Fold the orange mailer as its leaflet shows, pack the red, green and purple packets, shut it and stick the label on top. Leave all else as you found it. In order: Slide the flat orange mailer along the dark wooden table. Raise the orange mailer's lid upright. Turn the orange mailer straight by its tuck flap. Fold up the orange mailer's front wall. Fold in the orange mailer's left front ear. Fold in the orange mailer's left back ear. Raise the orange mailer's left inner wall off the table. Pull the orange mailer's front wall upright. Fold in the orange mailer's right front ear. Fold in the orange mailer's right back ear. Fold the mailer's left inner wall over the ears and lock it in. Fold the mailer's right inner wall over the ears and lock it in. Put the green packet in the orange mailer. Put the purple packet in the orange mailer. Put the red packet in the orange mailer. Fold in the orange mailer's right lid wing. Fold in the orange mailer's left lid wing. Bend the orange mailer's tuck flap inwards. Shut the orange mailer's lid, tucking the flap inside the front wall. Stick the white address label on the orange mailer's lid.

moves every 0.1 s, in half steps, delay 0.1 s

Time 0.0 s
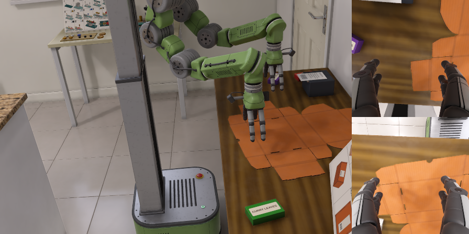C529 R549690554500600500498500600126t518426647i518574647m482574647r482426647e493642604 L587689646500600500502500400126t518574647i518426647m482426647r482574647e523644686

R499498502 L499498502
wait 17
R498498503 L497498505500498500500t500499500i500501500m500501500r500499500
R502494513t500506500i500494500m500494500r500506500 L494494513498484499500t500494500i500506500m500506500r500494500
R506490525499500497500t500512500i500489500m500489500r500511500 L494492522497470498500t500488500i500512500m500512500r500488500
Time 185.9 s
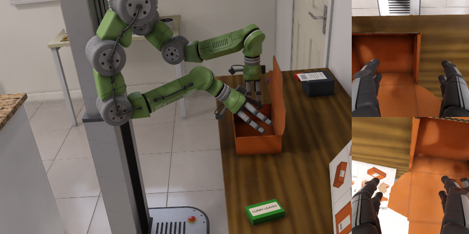C529 R554676546577564494499511599126t518426646i518574647m482574646r482427647e435639520 L556683600500600502509498600126t519575647i518426647m482426647r482574647e485634624

R490500478489482522500i500495500m500495500r500505500 L497498524500530500500t500490500i500509500m500509500r500491500
R488498474487476525500t500506500m500495500 L496498530500536500500t500489500i500511500m500512500r500489500
R487500476487474525500t500503500i500496500m500496500r500504500 L497498528500538500500t500490499i500510499m500511499r500489499
R490500475487474525500t500502501i500494502m500494502r500506502 L493498526499538502500t500493499i500503499m500504499r500496499
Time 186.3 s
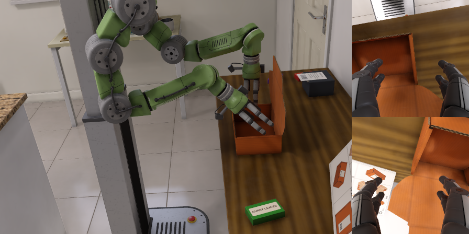C529 R552677542568574498485516597120t518433647i518569647m482568647r482432647e436639526 L556683604501600502528498596111t519564647i518436647m482437647r482564647e483634625

R490500475487476525500t500514503i500477504m500477504r500523504 L494498525499538502500i500504500m500503500r500496500
R491500476487476525500t500500501i500498500m500497500r500502500 L494498522499536502500t500496502i500514502m500514502r500486502
R490500478485474524500t500509501i500485501m500484501r500515501 L495498520498536499500t500504500i500502500m500502500r500498500
R490500478484474526500t500493498i500511497m500512497r500489497 L493498519498538499500t500501500i500500499m500501500r500499500
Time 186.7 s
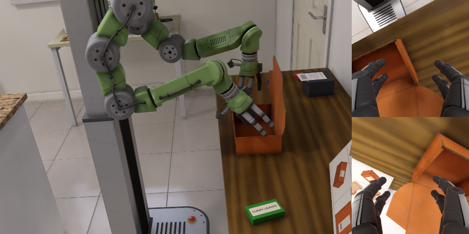C529 R550677538556583502467520592098t519441649i518555650m482554650r482445650e440639529 L555683609500600501550499586100t519558647i518443647m482443647r482557647e482633626

R490502478486476527500t500495498 L493496519500538500500t500500499i500495499m500494499r500506499
R489502479487476525500 L492496516500536500500
R491502480487476525500 L491498515500536500500
R491502480486476527500 L488498512500536500500
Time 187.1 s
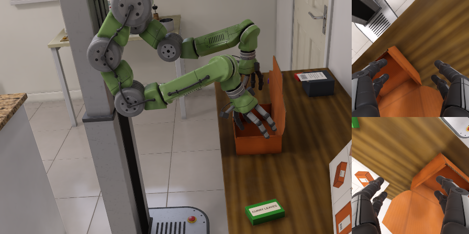C529 R548678533538593502445521581115t519435647i518565647m482565647r482435647e450638531 L554683613500600500573500568100t519558647i518442647m482442647r482558647e479632628

R492502483487474525500 L485496512500538500500
R489502484489472522500 L481496512500538500500
R489502484491470515500 L477496511500536500500
R489502484493468512500 L473496509500536500500
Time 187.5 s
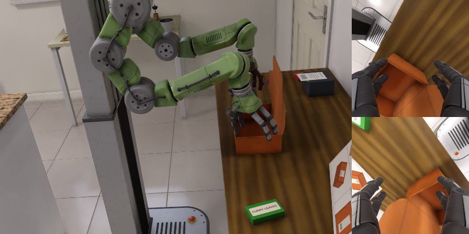C529 R546679529522598500428516568116t519434647i518566647m482566647r482435647e458636531 L551682615500600500589500546100t519558647i518442647m482442647r482558647e475631628

R488502485495464511500 L471494508500536500500
R487502487496464510500 L467496508502538501500
R487502490496464510500 L465496507502538501500
R489504491495464509500 L464496506500538500500
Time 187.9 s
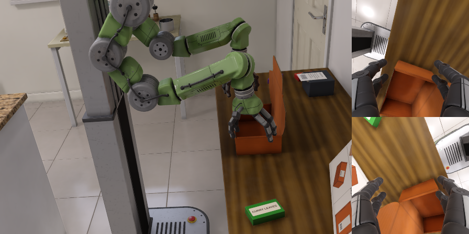C529 R544680526514599501413512547116t519434647i518566647m482566647r482435647e460634531 L545681617500600500598500521100t519558647i518442647m482442647r482558647e469630630

R488504488495464509500 L465494504500536500500
R489504487496464510500 L468496502500528500500
R489504487496464510500 L476498502500520500500
R493504484496464510500 L486498501500512500500
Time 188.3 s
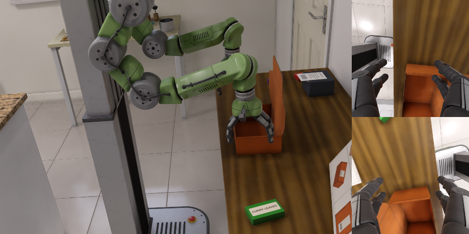C529 R542681524507600501403507523116t519434647i518566647m482566647r482435647e462632531 L539681617500600500600500498100t519558647i518442647m482442647r482558647e463629631

R495506481498466508500
R497506477498468508500
R499508471497474505500
R498510457498480503500
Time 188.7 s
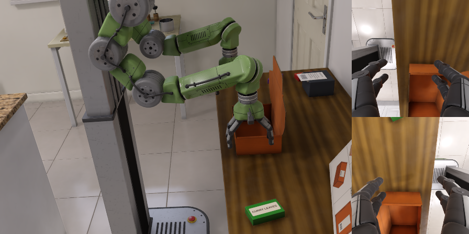C529 R541682521502600501400502501116t519434647i518566647m482566647r482435647e464631531 L538680617500600500600500494100t519558647i518442647m482442647r482558647e462628631

R499512441500484500500
R500512423498488499500
R500516411498488499500
R502518398498488499500
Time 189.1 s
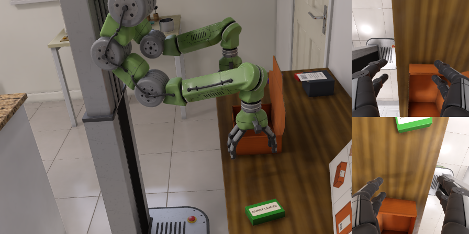C529 R541685506501600500401501488116t519434647i518566647m482566647r482435647e468631529 L538680618500600500600500494100t519558647i518442647m482442647r482558647e462628631

R501518391498488499500
R502518389498490499500
R502518389498490499500
R505518388497490501500
